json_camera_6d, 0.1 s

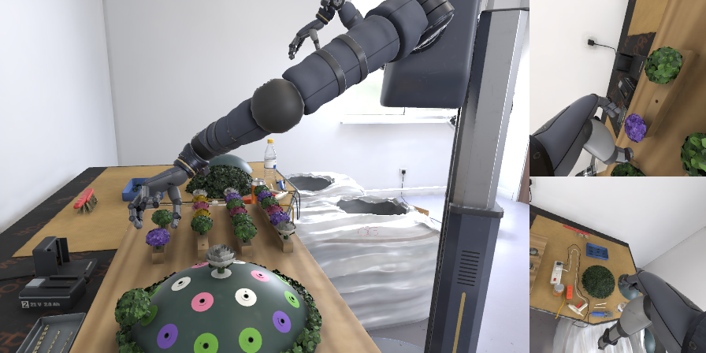R 161 -477 1366, -1 97 24, -93 -10 36, 96, tips 15 -12 123, 21 106 124, 4 106 125, -13 107 122, -28 104 102. L -256 109 815, -1 94 -35, 100 1 -1, 68, tips 15 -5 124, 24 -88 125, 7 -88 125, -10 -40 66, -22 -39 59. Base. Camera 471, 1 -97 -24
{"right": {"position": [0.161, -0.477, 1.366], "rotation": [-0.369, 0.222, -0.903, -0.930, -0.096, 0.356], "gripper": 0.096, "thumb": [0.015, -0.012, 0.123], "index": [0.021, 0.106, 0.124], "middle": [0.004, 0.106, 0.125], "ring": [-0.013, 0.107, 0.122], "little": [-0.028, 0.104, 0.102]}, "left": {"position": [-0.256, 0.109, 0.815], "rotation": [0.005, 0.354, 0.935, 1.000, 0.010, -0.009], "gripper": 0.068, "thumb": [0.015, -0.005, 0.124], "index": [0.024, -0.088, 0.125], "middle": [0.007, -0.088, 0.125], "ring": [-0.010, -0.040, 0.066], "little": [-0.022, -0.039, 0.059]}, "base": [0.000, 0.000, 0.000]}

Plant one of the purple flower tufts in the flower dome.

{"right": {"position": [0.161, -0.477, 1.365], "rotation": [-0.369, 0.222, -0.903, -0.930, -0.097, 0.356], "gripper": 0.096, "thumb": [0.015, -0.012, 0.123], "index": [0.021, 0.106, 0.124], "middle": [0.004, 0.106, 0.125], "ring": [-0.013, 0.107, 0.122], "little": [-0.028, 0.104, 0.102]}, "left": {"position": [-0.255, 0.112, 0.819], "rotation": [0.007, 0.358, 0.934, 1.000, 0.013, -0.013], "gripper": 0.068, "thumb": [0.015, -0.006, 0.124], "index": [0.024, -0.088, 0.125], "middle": [0.007, -0.087, 0.125], "ring": [-0.010, -0.040, 0.066], "little": [-0.021, -0.039, 0.059]}, "base": [0.000, 0.000, 0.000]}
